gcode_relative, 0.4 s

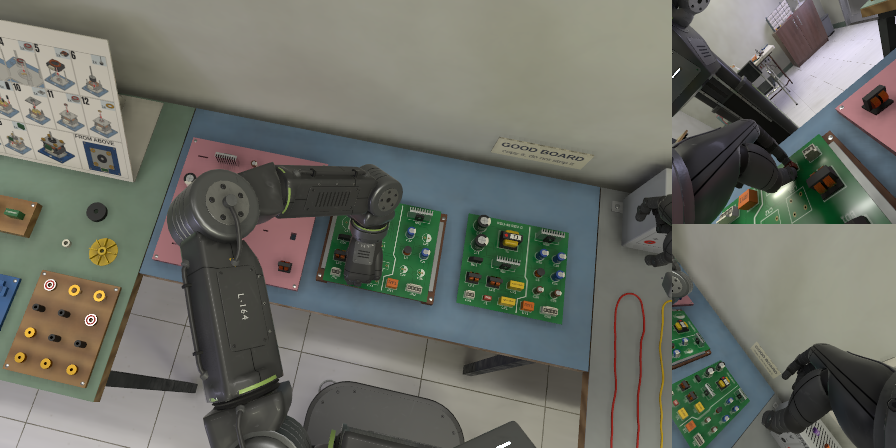R 438 -201 356, 0 0 -100, 97 26 0, 29, tips 13 10 104, 12 68 105, 6 37 63, -8 34 56, -18 32 50. L 384 163 36, -4 0 -100, 100 5 -4, 0, tips 13 -33 104, 13 -47 105, 6 -38 53, -9 -36 47, -19 -35 42. Base. Camera 152 145 1009, 31 7 -95, 22 -98 0

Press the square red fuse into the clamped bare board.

T1 G91 G1 X0.9 Y0.3 Z-0.3 A0.0 B0.0 C0.0 S29.5
T2 G91 G1 X0.5 Y0.4 Z18.0 A0.0 B0.0 C0.0 S0.1
T2 M100 (thumb) -3.6 24.6 11.5
T2 M100 (index) -5.0 -25.2 12.0
